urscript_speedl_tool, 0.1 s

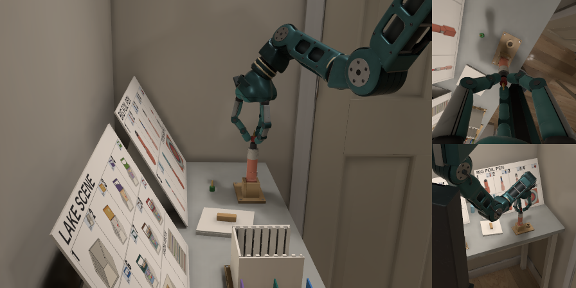R 105 345 1132, 1 100 0, 100 -1 -4, 16, tips 0 -16 152, 13 8 152, -16 9 152. Base. Camera 511, 1 31 95, 100 -3 0

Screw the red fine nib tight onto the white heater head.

speedl(in_tool([-0.003, -0.004, -0.003, 0.02, -0.01, -1.98]), a=5)
rq_move(227)
set_thumb([0.000, 0.000, 0.000])
set_index([0.000, 0.000, 0.000])
set_middle([0.000, 0.000, 0.000])
set_base([0.000, 0.000, 0.00])
